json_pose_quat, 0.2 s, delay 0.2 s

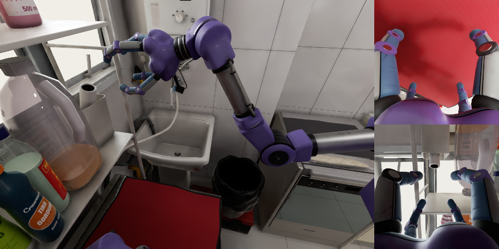R 876 -117 1445, 93 12 -34, 15 73 67, 99, tips 0 -59 179, 59 0 179, 0 59 179, -60 0 179. L 736 258 892, 0 0 -100, 0 -100 0, 195, tips 0 110 179, 110 0 179, 0 -110 179, -110 0 179. Camera 523 319 1626, 27 -76 -60, -94 -33 0
{"right": {"position": [0.876, -0.117, 1.445], "rotation": [0.515, 0.267, 0.774, 0.253], "gripper": 0.099, "thumb": [0.000, -0.059, 0.179], "index": [0.059, 0.000, 0.179], "middle": [0.000, 0.059, 0.179], "ring": [-0.060, 0.000, 0.179]}, "left": {"position": [0.736, 0.258, 0.892], "rotation": [0.000, -1.000, 0.000, 0.000], "gripper": 0.195, "thumb": [0.000, 0.110, 0.179], "index": [0.110, 0.000, 0.179], "middle": [0.000, -0.110, 0.179], "ring": [-0.110, 0.000, 0.179]}}

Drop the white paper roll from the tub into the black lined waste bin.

{"right": {"position": [0.920, -0.105, 1.446], "rotation": [0.546, 0.285, 0.749, 0.244], "thumb": [0.000, -0.059, 0.178], "ring": [-0.059, 0.000, 0.179]}}
